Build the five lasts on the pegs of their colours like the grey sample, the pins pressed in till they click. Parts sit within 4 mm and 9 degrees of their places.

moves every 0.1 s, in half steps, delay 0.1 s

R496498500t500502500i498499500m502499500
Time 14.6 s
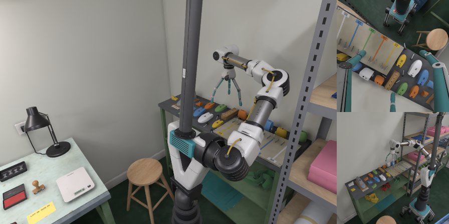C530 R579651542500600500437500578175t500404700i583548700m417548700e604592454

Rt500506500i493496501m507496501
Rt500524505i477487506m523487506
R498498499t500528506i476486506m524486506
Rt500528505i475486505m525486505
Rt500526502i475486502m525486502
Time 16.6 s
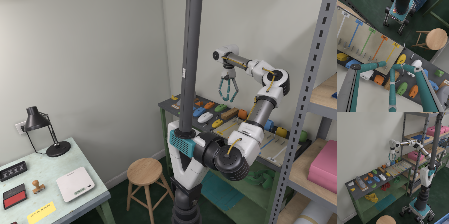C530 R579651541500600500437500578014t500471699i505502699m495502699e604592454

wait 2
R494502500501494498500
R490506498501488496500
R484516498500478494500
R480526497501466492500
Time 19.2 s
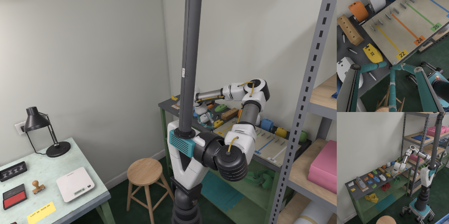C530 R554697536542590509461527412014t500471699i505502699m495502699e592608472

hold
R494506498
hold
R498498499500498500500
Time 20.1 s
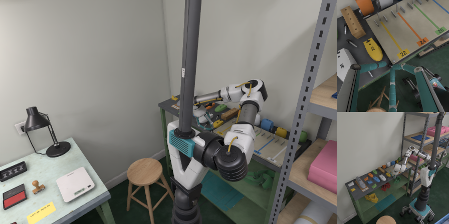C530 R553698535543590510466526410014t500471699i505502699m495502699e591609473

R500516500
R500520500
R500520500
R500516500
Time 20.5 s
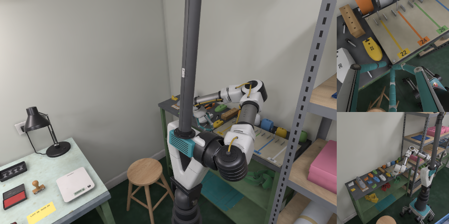C530 R553701535543590510466526410014t500471699i505502699m495502699e591611474

R499510502
R500504504
R500502504
R502500507
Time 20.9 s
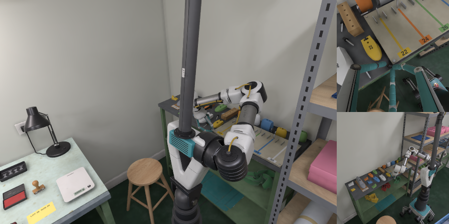C530 R554703536543590510466526410014t500471699i505502699m495502699e591611474

hold
R500498504
hold
R499498502
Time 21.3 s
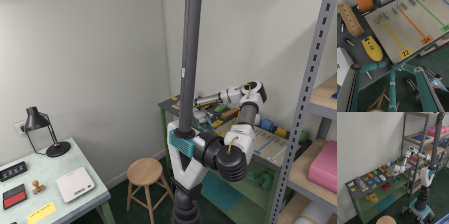C530 R554703537543590510466526410014t500471699i505502699m495502699e591612474

hold
hold
Rt500505500
Rt500504501
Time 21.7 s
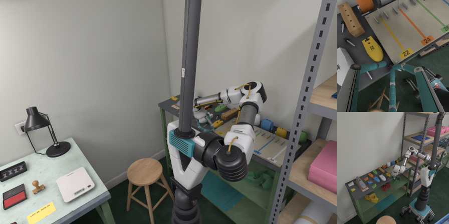C530 R554703537543590510466526410013t500472699i505502699m495502699e591612474

Rt500504501
Rt500505500
Rt500506500
Rt500506500
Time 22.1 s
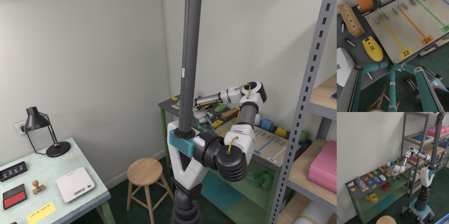C530 R554703537543590510466526410008t500479700i505502699m495502699e591612474

Rt500506500
Rt500507499
Rt500509498
Rt500509497
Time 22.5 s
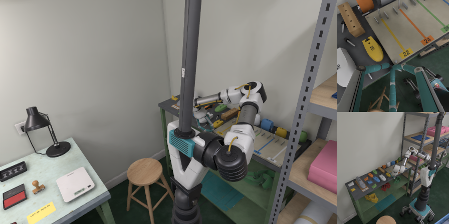C530 R554703537543590510466527410007t500483700i505503699m495503699e591612474

hold
Rt500508497i495496497m504497498
Ri493493497m506494497
Ri493492496m507492496
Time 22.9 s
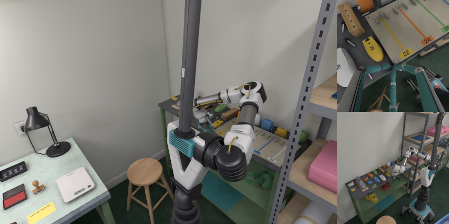C530 R554703537543590510466527410006t500485699i505504699m495504699e591612474

Rt500506498i494491496
Rt500506499m506492497
hold
hold
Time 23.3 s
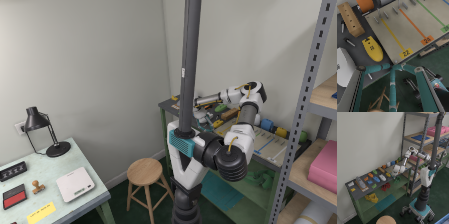C530 R554703537543590510466526410006t500483700i505502698m495502698e591612474

hold
R499498502497500503500
R500498504490498503500
R502498511483492506500
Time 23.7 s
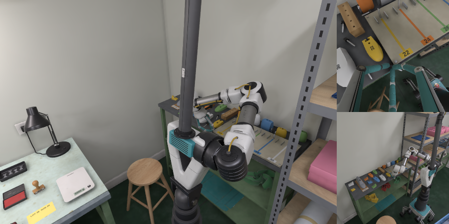C530 R554703537542590509466525409006t500483700i505501698m495501698e591612474

R502498518473488509500
R503496525469486514500
R503496527470484516500
R503496527478484513500
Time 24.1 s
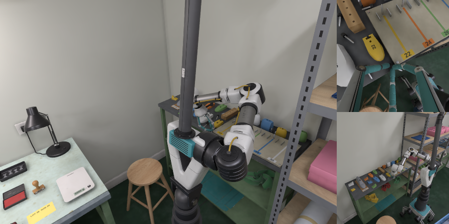C530 R554703540537593498471509405006t500483700i506501698m495501698e590615476

R500498523487484506500
R498498523494484500500
R497500520499486497500
R498500516500490496500
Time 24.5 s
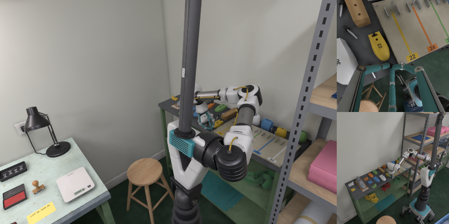C530 R554703543535594495479502402005t500484700i506502698m496498698e588617478

R499500513t500501499
Rt500500499
R499500504501498498500i495494497
Rt500502498
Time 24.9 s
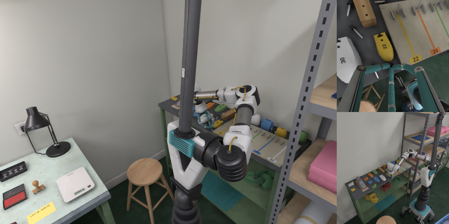C530 R554703545536593496481503402006t500483700i505501698m497496697e586618479

Rt500505499
Rt500507499
hold
Rt500496499i500499500m500499500
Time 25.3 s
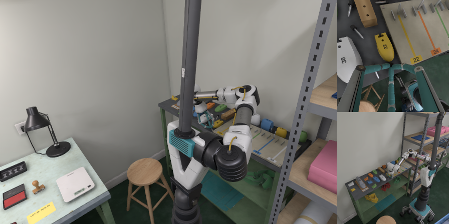C530 R554703545537593496482503402005t500484700i506501698m497496697e586617479

Rt500497499m500499500
Rt500497499
Rt500494500i499500500m501501500
Rt500495501
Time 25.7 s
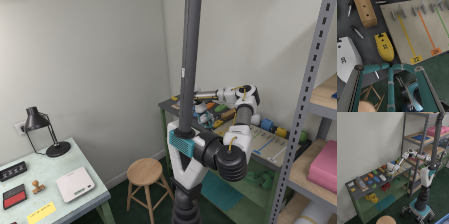C530 R555703545537593496482503402009t500481698i506500698m496495697e586617479

Rt500497501
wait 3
Rt500499500
hold
hold
R497494497e501492496
R495488492501504503500
R484476479507514505500
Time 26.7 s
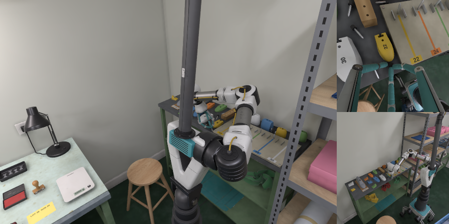C530 R554703545536593496482503402012t500475699i506501698m496496697e586617478

R473460464511526511500
R457442443516542515500
R445428426520556520500e545454460
R439420413520566525500e548450452
